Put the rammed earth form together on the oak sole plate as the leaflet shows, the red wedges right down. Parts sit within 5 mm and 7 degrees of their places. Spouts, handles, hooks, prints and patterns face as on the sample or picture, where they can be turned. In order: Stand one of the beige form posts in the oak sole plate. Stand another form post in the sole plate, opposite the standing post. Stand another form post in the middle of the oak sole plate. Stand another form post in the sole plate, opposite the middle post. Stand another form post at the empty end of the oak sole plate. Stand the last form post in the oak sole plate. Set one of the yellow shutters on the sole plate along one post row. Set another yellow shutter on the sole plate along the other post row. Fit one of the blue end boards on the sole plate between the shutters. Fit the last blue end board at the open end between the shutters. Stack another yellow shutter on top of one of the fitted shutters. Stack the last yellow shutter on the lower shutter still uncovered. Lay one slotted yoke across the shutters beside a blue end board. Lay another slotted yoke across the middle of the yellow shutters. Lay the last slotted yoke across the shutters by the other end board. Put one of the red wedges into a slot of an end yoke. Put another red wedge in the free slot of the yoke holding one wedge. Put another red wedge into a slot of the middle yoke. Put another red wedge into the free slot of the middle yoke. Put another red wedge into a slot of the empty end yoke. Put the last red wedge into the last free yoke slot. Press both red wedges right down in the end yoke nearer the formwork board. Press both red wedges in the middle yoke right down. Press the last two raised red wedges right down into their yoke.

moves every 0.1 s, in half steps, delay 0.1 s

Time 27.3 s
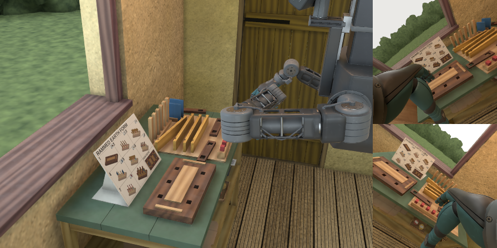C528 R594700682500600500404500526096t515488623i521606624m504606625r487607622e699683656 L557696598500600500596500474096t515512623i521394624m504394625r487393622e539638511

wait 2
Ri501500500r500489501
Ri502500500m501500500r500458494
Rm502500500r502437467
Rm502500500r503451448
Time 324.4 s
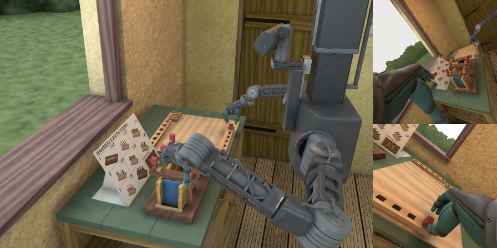C528 R561753738496600501404496527033t515523624i524571625m507571625r490540566e662681690 L495669491489597524540526412096t515512623i521394624m504394625r487393622e582661422

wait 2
R498516499500498500500
R498532499502498501500
R498534499
R500528500
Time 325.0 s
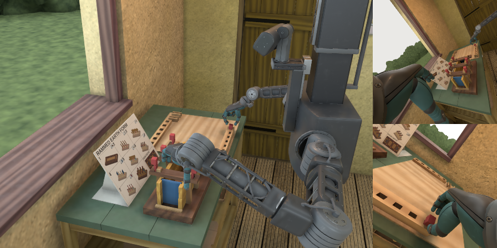C528 R561757738495600501404495526033t515523624i524571625m507571625r490540566e661682690 L495669491489597524540526412096t515512623i521394624m504394625r487393622e582661422

R500516500
hold
hold
Rt500504500i500495500m500496500
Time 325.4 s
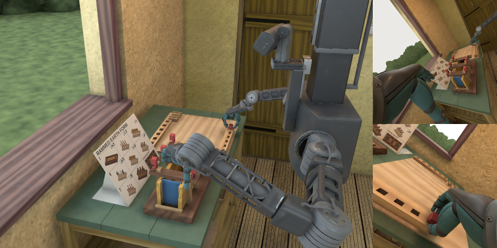C528 R561760738495600501404495526033t515523624i524571625m507571625r490540566e660682691 L495669491489597524540526412096t515512623i521394624m504394625r487393622e582661422

hold
Rt500504500i500495500m500496500
Rt500503500i500495500m500496500
Rt500503500i500495500m500496500
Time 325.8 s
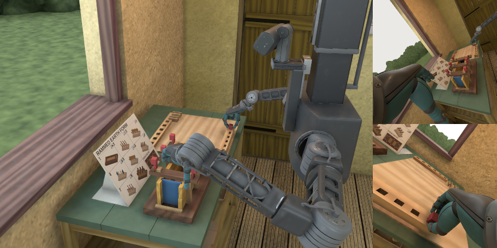C528 R561759738495600501404495526023t515528624i524565625m507566625r490540566e660682691 L495669491489597524540526412096t515512623i521394624m504394625r487393622e582661422

Rt500503500i500495500m500496500
Rt500504500i500500499m500496500
Rt500503499i499497499m500499499
Rt501509497i499494498m499497498r500500498
Rt501515495i498490497m499493497r500500497
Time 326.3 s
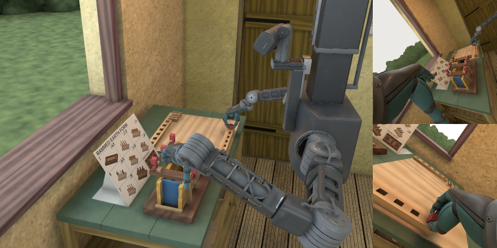C528 R561759738495600501404495526019t515529624i524563625m507564625r490540566e660682691 L495669491489597524540526412096t515512623i521394624m504394625r487393622e582661422

Rt501515495r500500497
Rr500500497
Rt502514496m500493497r500500497
Rr500500497
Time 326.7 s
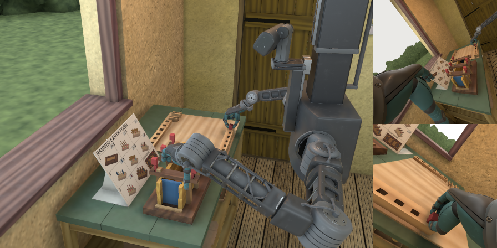C528 R561760738495600501404495526017t515531623i523563625m506563625r490540562e660682691 L495669491489597524540526412096t515512623i521394624m504394625r487393622e582661422

R502496501r500501497
R502478501
R503458499r500501498
R502446497
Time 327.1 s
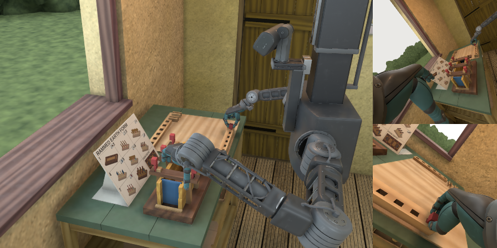C528 R561756738495600501404495526017t515531624i523562625m506563624r490541558e662681690 L495669491489597524540526412096t515512623i521394624m504394625r487393622e582661422

R500440493500496500500r500501498e513496491
R492432476500486500500e514500490
R484428454500472500500
R479436441500456500500
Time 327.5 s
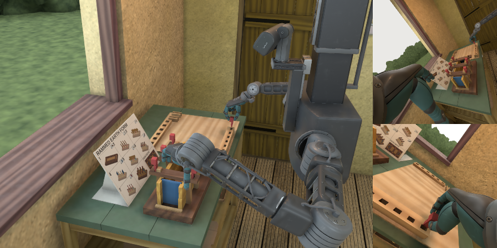C528 R560743735495600501402495519017t515531624i523562625m506563624r490542556e664680688 L495669491489597524540526412096t515512623i521394624m504394625r487393622e582661422

R477448435499442502500
R476458434499436502500e480508513
R476464434500434500500e472510518
R476468434500434500500e467504522
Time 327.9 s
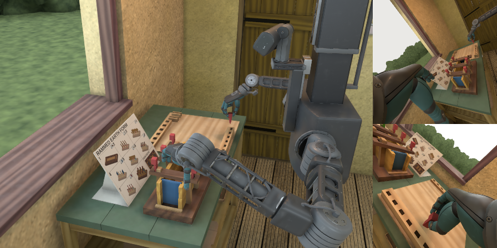C528 R556732721494600499403494478017t515531624i523562625m506563624r490542556e661681690 L495669491489597524540526412096t515512623i521394624m504394625r487393622e582661422

R476472434500434500500e459496526
R474474433500436500500e455492528
R474476433500436500500e453488529
R475478432500436500500e448488528
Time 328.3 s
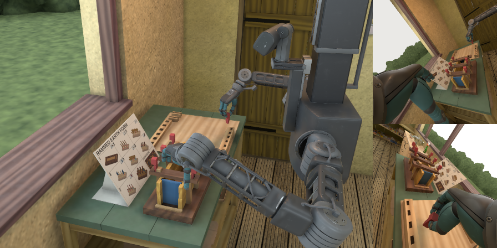C528 R550726705495600497428495431017t515531624i523562625m506563624r490542556e652680696 L495669491489597524540526412096t515512623i521394624m504394625r487393622e582661422

R475478432500436500500t501514496r500501500
R473480430500436500500
R473482430503434499500
R473482430503434499500
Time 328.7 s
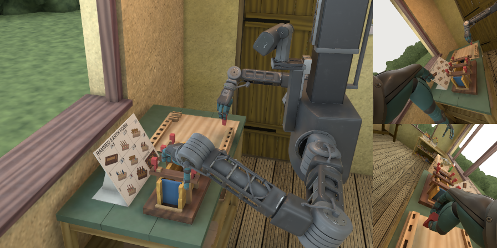C528 R545721690496600497468496405017t515530624i523562625m506563624r490543556e639675702 L495669491489597524540526412096t515512623i521394624m504394625r487393622e582661422

R475484429500436500500
R475484429500436500500
R475486429503436499500
R475486429503436499500
